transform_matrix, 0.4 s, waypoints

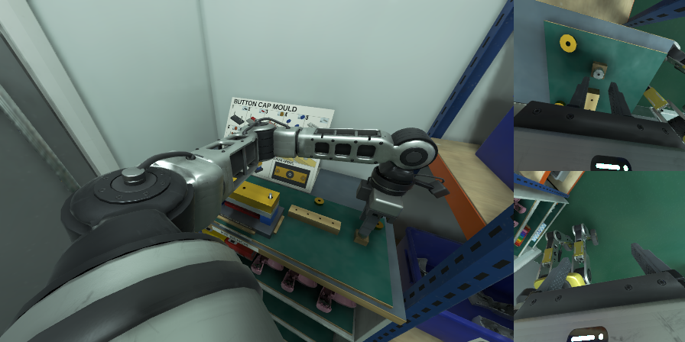R 200 -300 1053, 0 0 -100, 0 -100 0, 110. L 460 163 899, -1 1 -100, -87 -50 1, 36. Base. Head 58 35. Camera 87 74 1252, 43 69 -58, 85 -53 0
right matrix: 1.000 0.000 0.000 0.200 0.000 -1.000 0.000 -0.300 0.000 0.000 -1.000 1.053; gripper: 0.110
left matrix: 0.501 -0.865 -0.010 0.460 -0.865 -0.502 0.007 0.163 -0.011 0.005 -1.000 0.899; gripper: 0.036
base: 0.000 0.000 0.000
head: 1.013 0.615

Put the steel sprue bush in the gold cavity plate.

right matrix: 1.000 0.000 0.000 0.200 0.000 -1.000 0.001 -0.299 0.000 -0.001 -1.000 1.053
left matrix: 0.500 -0.866 0.000 0.467 -0.866 -0.500 0.003 0.158 -0.003 -0.002 -1.000 0.896
head: 1.011 0.615
